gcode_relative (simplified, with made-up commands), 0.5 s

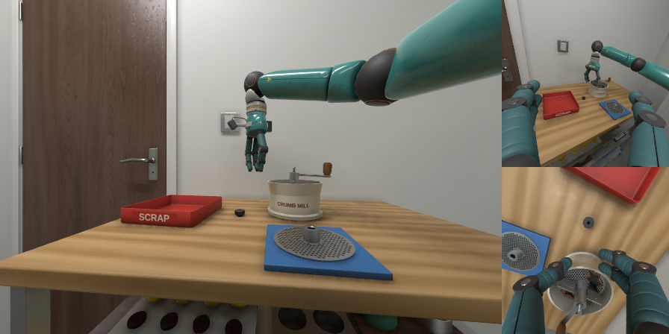R 611 -258 144, 0 0 -100, 99 -14 0, 39, tips 0 -28 145, 12 27 147, -12 27 147. L 440 180 318, 48 -87 -7, -87 -49 8, 126, tips 0 75 145, 12 -74 147, -12 -74 147. Base. Head -25 0. Camera 179 -38 142, 91 -42 0, -42 -91 0

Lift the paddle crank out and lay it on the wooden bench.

T1 G91 G1 X-31.3 Y-93.2 Z29.3 A-0.3 B-0.5 C-14.4 S38.8
